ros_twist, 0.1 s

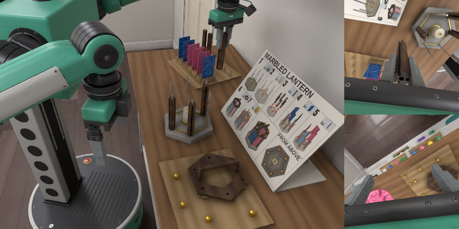R 400 -418 322, 0 0 -100, 0 100 0, 110. L 606 134 304, 0 1 -100, -77 -64 0, 22. Base. Camera 599 -825 740, -14 77 -63, 98 18 1

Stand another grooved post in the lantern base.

right_twist: {linear: {x: 0.000, y: 0.000, z: 0.000}, angular: {x: 0.00, y: 0.00, z: 0.00}}
right_gripper: {position: 0.110}
left_twist: {linear: {x: -0.035, y: -0.228, z: -0.017}, angular: {x: 0.01, y: 0.01, z: 0.16}}
left_gripper: {position: 0.000}
cmd_vel: {linear: {x: 0.000, y: 0.000}, angular: {z: 0.00}}
